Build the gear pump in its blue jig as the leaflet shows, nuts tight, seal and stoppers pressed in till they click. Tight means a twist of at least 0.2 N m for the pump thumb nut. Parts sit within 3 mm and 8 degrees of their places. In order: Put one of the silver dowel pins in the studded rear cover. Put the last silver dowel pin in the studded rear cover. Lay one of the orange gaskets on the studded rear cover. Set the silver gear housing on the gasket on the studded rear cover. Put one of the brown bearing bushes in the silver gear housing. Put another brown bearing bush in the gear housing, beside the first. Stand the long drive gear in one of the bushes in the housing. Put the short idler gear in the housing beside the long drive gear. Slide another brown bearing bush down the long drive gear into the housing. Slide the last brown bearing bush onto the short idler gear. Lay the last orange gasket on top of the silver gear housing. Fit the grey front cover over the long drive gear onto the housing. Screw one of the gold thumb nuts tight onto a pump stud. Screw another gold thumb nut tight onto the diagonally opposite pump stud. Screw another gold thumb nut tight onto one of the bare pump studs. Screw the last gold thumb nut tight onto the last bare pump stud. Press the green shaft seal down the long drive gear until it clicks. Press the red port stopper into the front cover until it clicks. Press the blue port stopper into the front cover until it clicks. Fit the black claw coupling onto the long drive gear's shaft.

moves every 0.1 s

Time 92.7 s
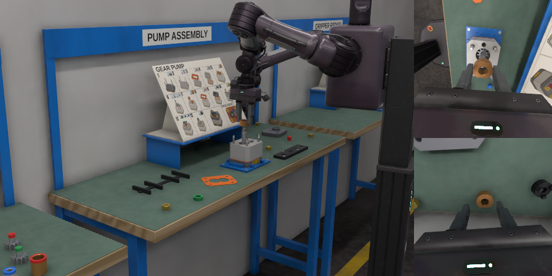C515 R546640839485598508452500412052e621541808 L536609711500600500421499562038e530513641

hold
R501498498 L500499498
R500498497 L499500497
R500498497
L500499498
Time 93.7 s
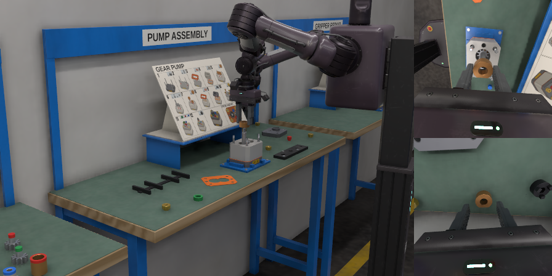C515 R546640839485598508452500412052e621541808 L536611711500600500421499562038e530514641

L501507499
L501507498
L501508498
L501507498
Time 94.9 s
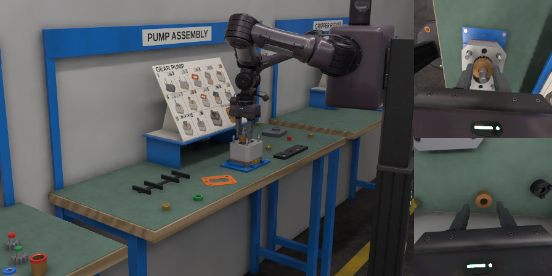C515 R546640839485598508452500412052e621541808 L536625711500600499421500562038e528522645

L501507498
L500506498
L500506498
hold
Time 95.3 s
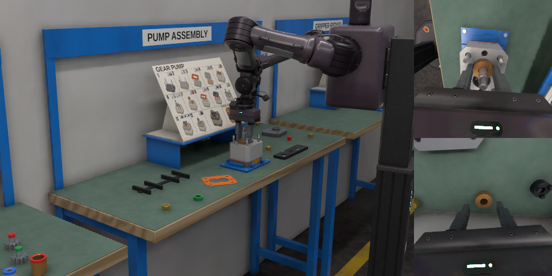C515 R546640839485598508452500412052e621541808 L536628711500600499421500562038e527524646

L501500499
hold
hold
R500508498500504500500 L501499499500500500510
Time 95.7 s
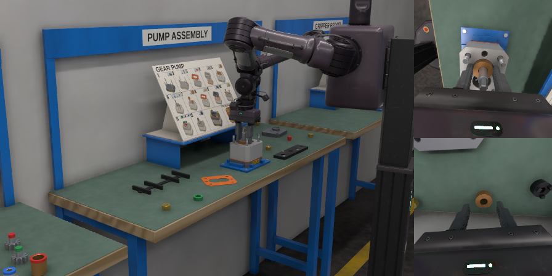C515 R546640839485598508452500413052e621541808 L536628711500600499421500562038e527524646

R499517497500507500500 L501499499500500500507
R498518498
R498513500
R500506499
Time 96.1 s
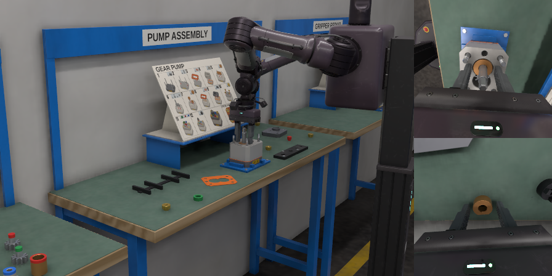C515 R545648839485599509447500415052e618545806 L536628711500600499421500562045e527524646

hold
hold
R501498499501501500470
hold
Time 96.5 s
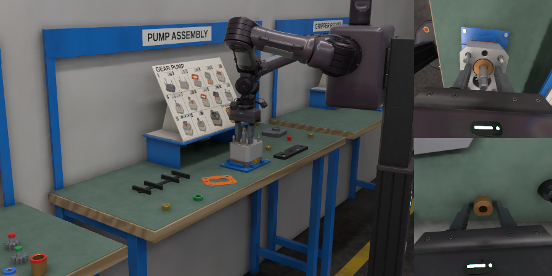C515 R545648839485598510446500416052e618546806 L536628711500600499421500562045e527524646

R501499498500500500500
hold
hold
hold
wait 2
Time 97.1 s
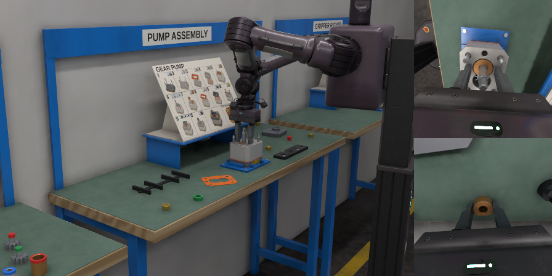C515 R545648839485598509446500416038e618546806 L536628711500600499421500562045e527524646

L500498498501500499500
L500496498501500499474e501496499
L500496498501500500500
hold
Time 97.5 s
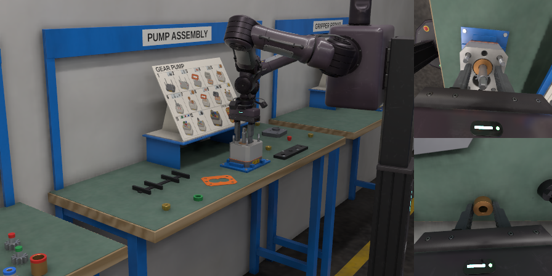C515 R545648839485598509446500416038e618546806 L536627711500600500421500562045e528523645

hold
hold
hold
L501501498
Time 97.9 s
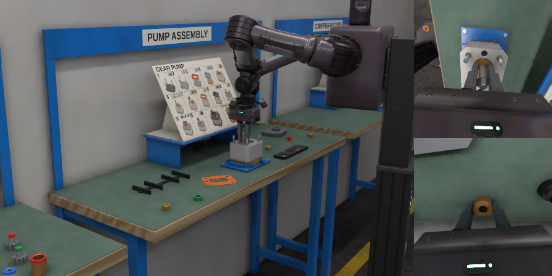C515 R545648839485598509446500416038e618546806 L536627711500600500421500562019e528523645

L501504498
L501507499
L500505499
L500504499500501500500
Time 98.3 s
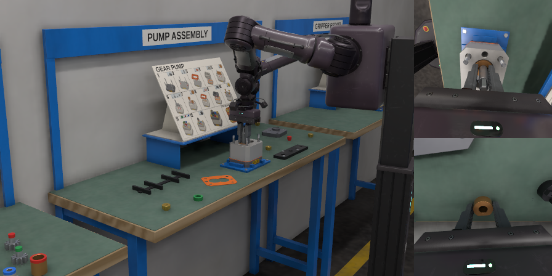C515 R545648839485598509446500416038e618546806 L536628710500600500421500562019e527523646

L500504499500505500500
L500504499500509500500
L501504499500511500500
L501504499501510500500
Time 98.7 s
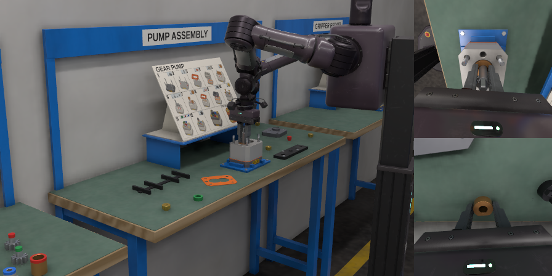C515 R545648839485598509446500416038e618546806 L536628710500600500428500570019e528523646

L501504499501507500500
L501504499500503500500
L501500498
L501497498500500500526
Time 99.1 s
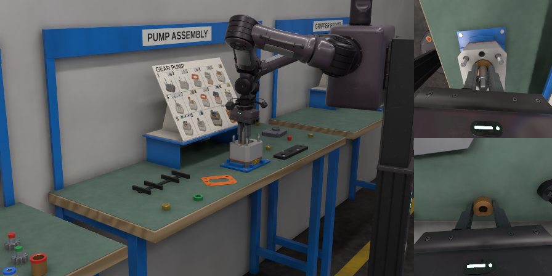C515 R545648839485598509446500416038e618546806 L536628710500600500433500574019e528523646

L501496499
hold
hold
hold
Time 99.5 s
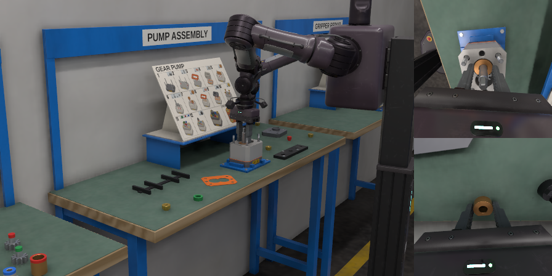C515 R545648839485598509446500416038e618546806 L536628711500600500433500574042e528522646

hold
hold
hold
L500498498
L500497498501500500474
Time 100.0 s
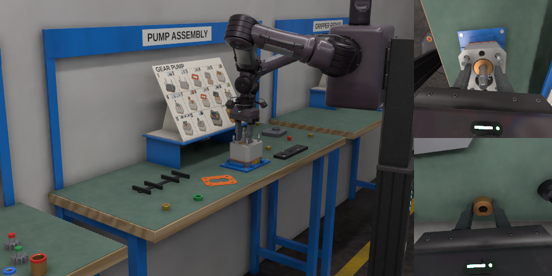C515 R545648839485598509446500416038e618546806 L536627710500600500433500574045e528522646

hold
hold
L501500499
hold
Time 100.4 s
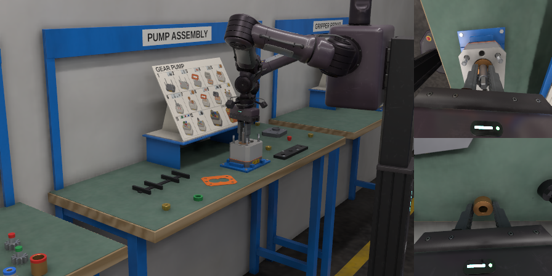C515 R545648839485598509446500416038e618546806 L536627710500600501433500574019e528522645

hold
hold
L501504499
L501509499
L500507498
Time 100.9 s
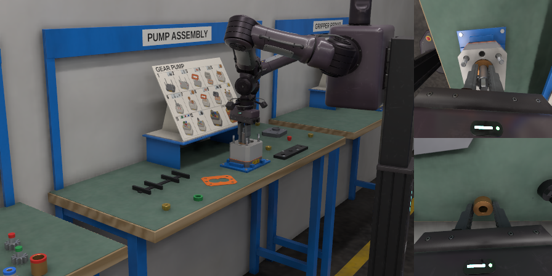C515 R545648839485598509446500416038e618546806 L536628711500600500433500574019e528523645

L500504498500499500500
L500504498500495500500
L500504498500491500500
L500504498500490500500
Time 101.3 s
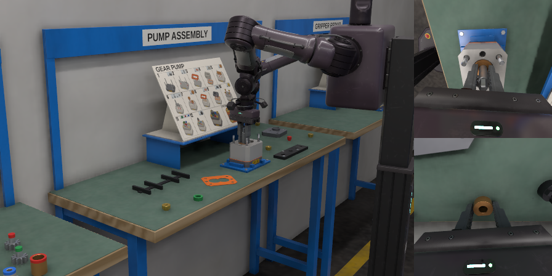C515 R545648839485598509446500416038e618546806 L536628711500600500428500569019e527523646

L500504498500490500500
L500504498500493500500
L500503498
L500499498e501496502
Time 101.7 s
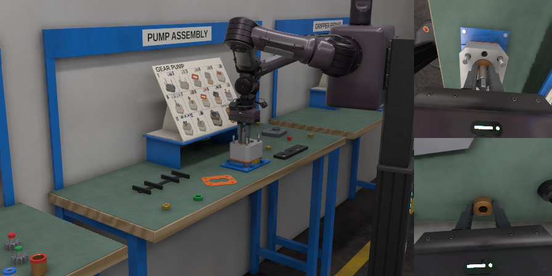C515 R545648839485598509446500416038e618546806 L536628711500600500422500562019e527524645

L501495498500500500525e501495501
L501494499
hold
hold
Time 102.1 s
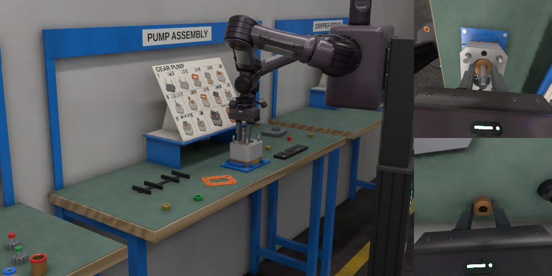C515 R545648839485598509446500416038e618546806 L536627711500600500422500562037e528523645

hold
hold
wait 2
R503489495500498500500 L501487499501501500505
R505479488500495500500 L500475496501504500520
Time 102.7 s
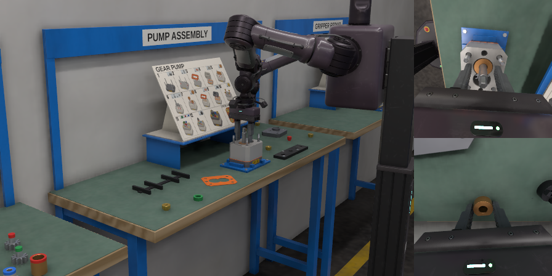C515 R545647838485599509447500415038e619545807 L536625711500600500422500562044e528522644

R508475474500490501500 L493475483500507501500
R512478460500486500500e518482508 L486482467499511500535
R512480453500485500500e515483506 L481491458500512500500e506492463
R511482450500484500500e513487504 L478498454500512500522
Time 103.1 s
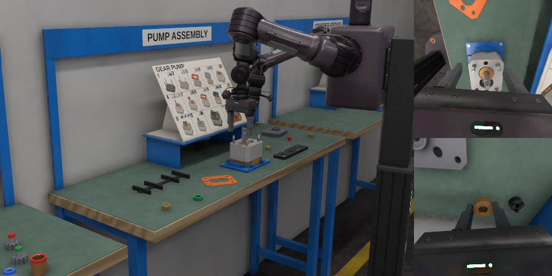C515 R549637823483598507464500407038e629537811 L530617699500600500432500573080e530517631

R512483450500484500500 L478502454500513500500
R513483452500484499500 L479506455500513500514
R513483452500483499500 L479513456499512500500e507516464
R512483451500483500500 L480518458499512500500e506522469
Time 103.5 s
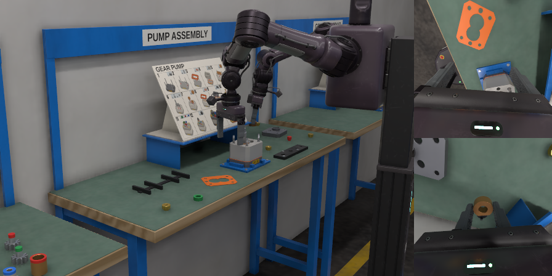C515 R554630802482598503489501401038e634533812 L520620680500600500447500585108e533520613

R512483451500484500500 L481523459499513500500e506525473
R512483451499484500500 L481524461500513501500e508521475
R513483451500483500500 L483523464500511501500e508520479
R513483452500483500500 L486520469500510501500e507518484
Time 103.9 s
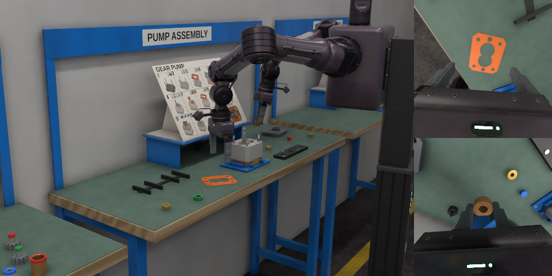C515 R559623780482598498514501401038e634529812 L511630663500600500463500593108e537529601

R510484451500484500500 L489516475499508500500e505515488
R507486451500484499500 L492511482499506500500e503512493
R498489451499484499500 L496506490
R489491451499484500500e463490481
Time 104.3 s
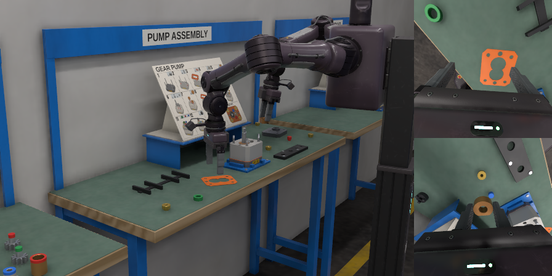C515 R560617759484598494538501407038e626526808 L507636655500600499472501596108e539535597

R484493452500483500500
R481494453500483500500
R480495453500484500500
R480495453499484501500e463497468
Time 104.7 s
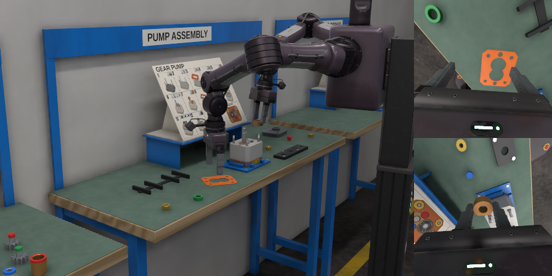C515 R551615738486599491560501420038e608523797 L507636655500600499472501596108e539535597

R480495454499484501500e466497466
R481497457500485501500e469499466
R486508466500488500500e475504471
R491518478500491500500
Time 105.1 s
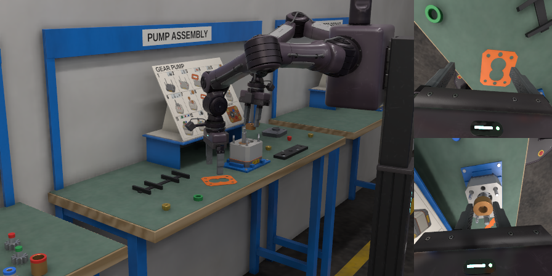C515 R542615719489599488576501435038e594522783 L507636655500600499472501596108e539535597

R497521490
R500517498499499501500
R501510501
hold
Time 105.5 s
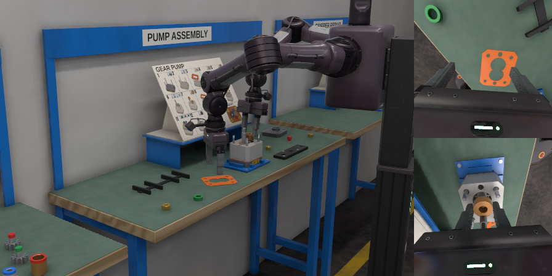C515 R541623717489598487579500438038e591527781 L507636655500600499472501596108e539535597

hold
hold
hold
hold
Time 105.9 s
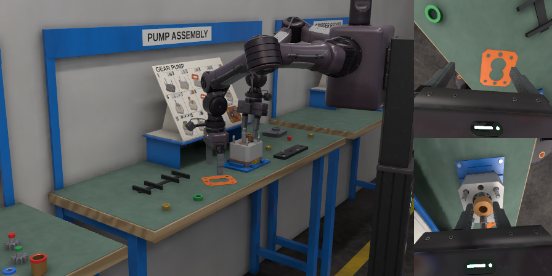C515 R541623717489598487579500438038e591527781 L507636655500600499472501596108e539535597

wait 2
R502499501
R502499502 L502498502
R502499502
hold
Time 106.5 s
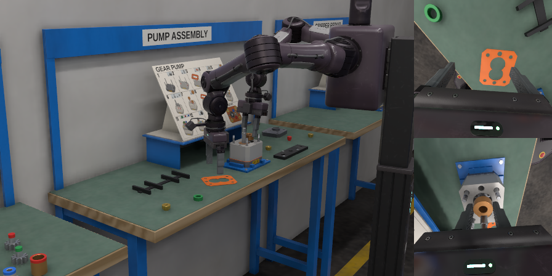C515 R541623717489598487578501438038e591527781 L507636655500600499472501596108e539535597

R502499501
hold
hold
R501501500
R501503500
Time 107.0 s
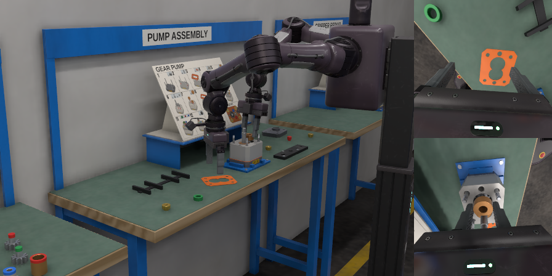C515 R541624717489598487579500438038e591527781 L507636655500600499472501596108e539535597

R501505500
R501505501
R501504501
R502504500
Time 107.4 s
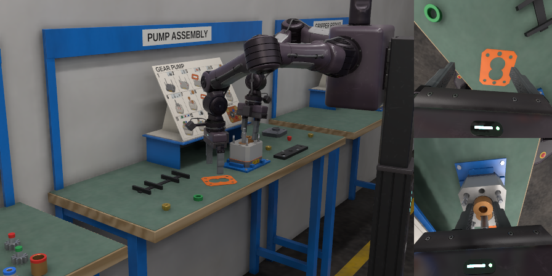C515 R541626717489598487578501438038e591528781 L507636655500600499472501596108e539535597

R502505500
R502504501
hold
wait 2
R501499500500500500510
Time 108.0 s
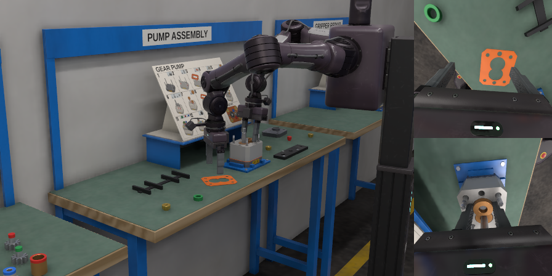C515 R541628717489598487579500438038e591530781 L507636655500600499472501596108e539535597

R501499500500500500507
hold
hold
hold
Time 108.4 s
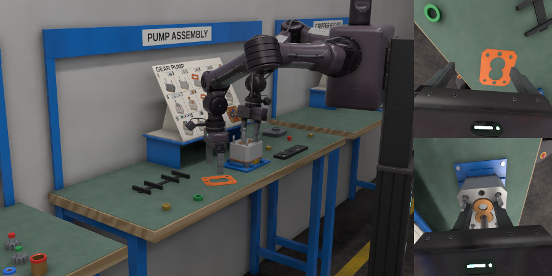C515 R541628717489598487579500438045e590530781 L507636655500600499472501596108e539535597

hold
hold
hold
R503487502 L504505508
R505475506501499500511 L507511516501500500500
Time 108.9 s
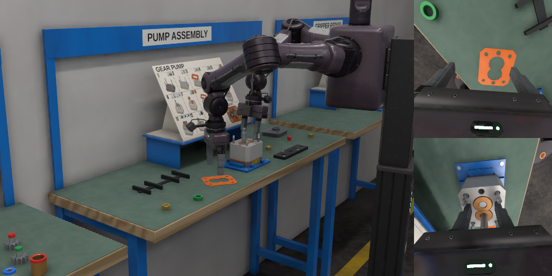C515 R541624718489599487579501438045e591528781 L508638658500600500472501596108e538535598

R509475520501499499500e512482511 L509513521
R514483535501499498520 L509514522
R517492546501499499500 L508512519500500501500
R518497549501498499520 L507509515
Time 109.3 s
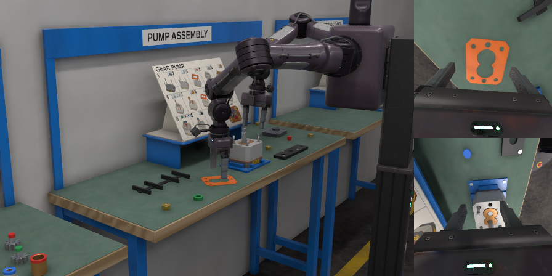C515 R547618733491599488580500440072e600523790 L511644666500600500472500596108e534537605

R518499549502498499500e527495523 L505504508
R518500548502499498509e528496522 L502501502
R518499548502499498500e529498521
R518500548502498499509e530498519
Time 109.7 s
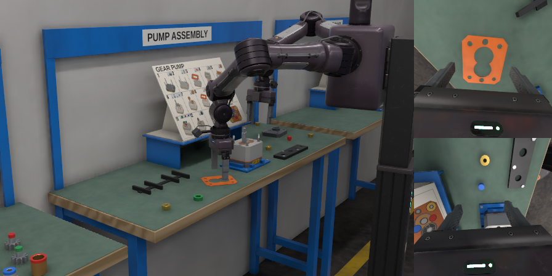C515 R555618755493599491581500442089e614521801 L512645667500600500472500596108e533537607

R518500549502498499500e531497517
R519500550502499499509
R518499550502499499500
R518499549502499499508
